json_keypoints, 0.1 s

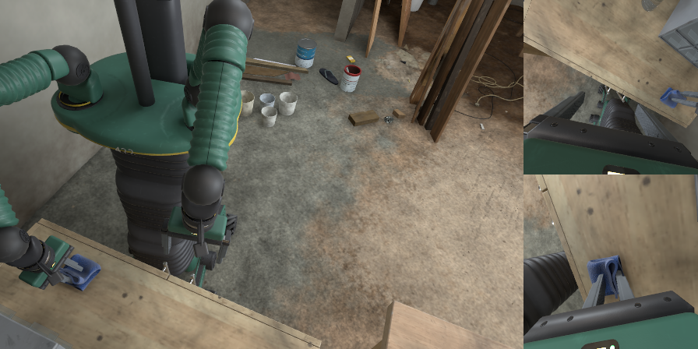R 511 -51 888, -22 6 -97, 94 -24 -23, 24. L 467 282 1063, 1 -14 -99, 9 -99 14, 110. Base. Camera 824 449 1807, -64 -6 -77, -18 98 7
{"right": {"points": [537.5, -57.4, 1005.0, 490.5, -45.3, 893.1, 531.9, -55.8, 883.2]}, "left": {"points": [465.7, 298.0, 1181.5, 472.8, 217.5, 1071.5, 461.2, 345.8, 1053.8]}, "base": [0.0, 0.0, 0.000]}

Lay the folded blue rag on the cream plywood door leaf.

{"right": {"points": [540.4, -58.9, 1007.3, 494.9, -47.1, 894.4, 539.4, -58.4, 885.0]}, "left": {"points": [465.7, 297.9, 1181.6, 472.7, 217.5, 1071.6, 461.2, 345.7, 1053.8]}}
